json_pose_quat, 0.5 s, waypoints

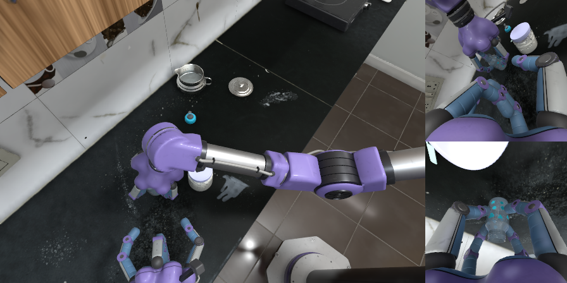R 820 -203 943, 29 -1 -96, 53 84 15, 50, tips 0 -32 178, 38 0 178, 1 38 178, -34 0 178. L 751 -59 1022, 29 -87 -39, -95 -32 0, 100, tips 0 60 179, -27 0 110, 0 -60 179, 15 0 139. Camera 636 23 1671, 3 -47 -88, -99 -12 4
{"right": {"position": [0.820, -0.203, 0.943], "rotation": [0.142, 0.283, 0.948, 0.038], "gripper": 0.050, "thumb": [0.000, -0.032, 0.178], "index": [0.038, 0.000, 0.178], "middle": [0.001, 0.038, 0.178], "ring": [-0.034, 0.000, 0.178]}, "left": {"position": [0.751, -0.059, 1.022], "rotation": [0.322, 0.678, -0.487, 0.447], "gripper": 0.100, "thumb": [0.000, 0.060, 0.179], "index": [-0.027, 0.000, 0.110], "middle": [0.000, -0.060, 0.179], "ring": [0.015, 0.000, 0.139]}}

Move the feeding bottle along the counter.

{"right": {"position": [0.795, -0.182, 0.939], "rotation": [0.116, 0.281, 0.952, 0.032], "gripper": 0.036, "thumb": [0.000, -0.023, 0.174], "index": [0.024, 0.000, 0.173], "middle": [0.000, 0.025, 0.173], "ring": [-0.020, 0.000, 0.172]}, "left": {"rotation": [0.321, 0.684, -0.483, 0.442], "thumb": [0.000, 0.060, 0.180], "index": [-0.026, 0.000, 0.114], "ring": [0.022, 0.000, 0.127]}}
